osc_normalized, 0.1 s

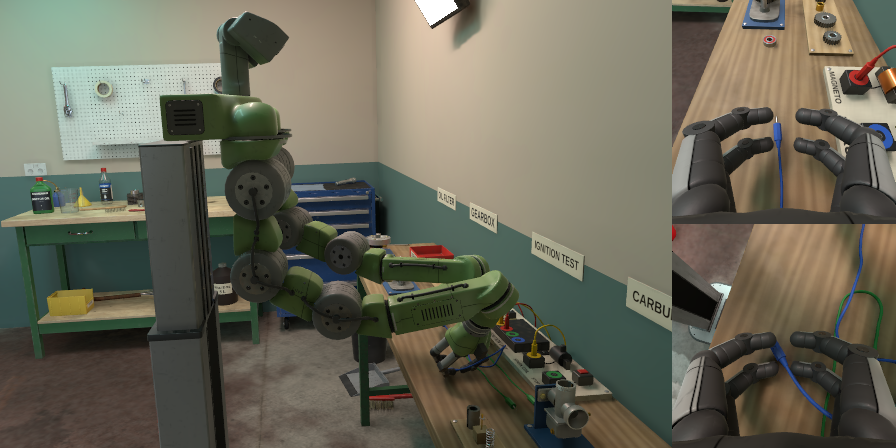R 488 -128 19, -16 52 -84, 96 29 0, 13, tips 18 -15 131, 18 14 131, -18 14 131, -18 -14 131. L 552 151 51, 1 77 -64, 100 -1 0, 21, tips 18 19 131, 18 -19 131, -18 -19 131, -18 19 131. Base. Camera 147 -1241 585, 8 98 -20, 100 -8 -3

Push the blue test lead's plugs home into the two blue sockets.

[0.000, 0.000, 0.000, 0.000, 0.000, 0.000, 0.97, 0.000, 0.000, 0.000, 0.000, 0.000, 0.000, 0.000, 0.000, 0.000, 0.000, 0.000, 0.000, 0.000, 0.000, 0.000, 0.000, 0.000, 0.000, 0.66, 0.000, 0.000, 0.000, 0.000, 0.000, 0.000, 0.000, 0.000, 0.000, 0.000, 0.000, 0.000, 0.000, 0.000, 0.000]
